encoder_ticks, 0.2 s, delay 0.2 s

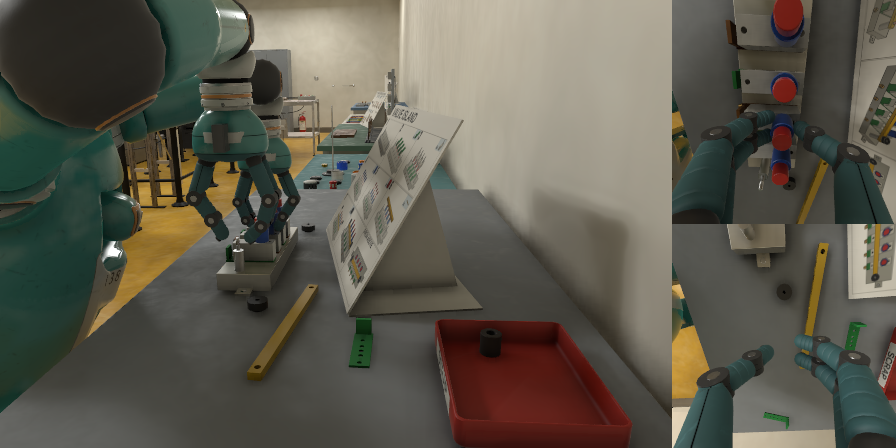R joints 118 89 -62 138 117 -94 95, 334 -214 139, 1 0 -100, 95 -30 1, 22, tips 0 -20 145, 12 19 146, -12 19 146. L joints 121 47 -73 116 102 -90 -103, 392 20 81, 0 0 -100, 95 -31 0, 20, tips 0 19 145, 12 -18 147, -12 -18 146. Torso joints 389. Base. Camera 321 -855 317, 21 94 -27, 98 -22 -2
3386,3065,1346,3614,3384,978,3134,22,0,-20,145,12,19,146,-12,19,146,3419,2588,1223,3367,3210,1022,882,20,0,19,145,12,-18,147,-12,-18,146,389,0,0,2048

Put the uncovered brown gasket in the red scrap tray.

3386,3065,1346,3614,3384,978,3134,15,0,-15,144,12,16,145,-12,15,145,3419,2588,1223,3367,3210,1021,882,2,0,16,146,12,-14,147,-12,-14,146,389,0,0,2048
